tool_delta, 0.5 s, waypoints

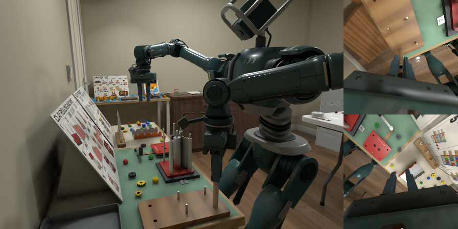R -130 146 1004, 0 100 0, -98 0 21, 26. L 109 266 496, 0 100 0, 38 0 93, 13. Base. Camera 372, 0 22 98, 100 1 0

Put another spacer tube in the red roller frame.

R500500500 L503501458500500500487 B500500500
